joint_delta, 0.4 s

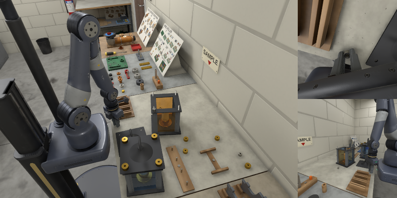R joints -33 29 139 0 12 -4, 223 105 865, 0 0 -100, 60 -80 0, 15. Torso joints 535. Base. Camera 257 -685 1652, 16 76 -63, 97 -24 -5

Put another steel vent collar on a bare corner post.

R500394494500613524485 B500500500
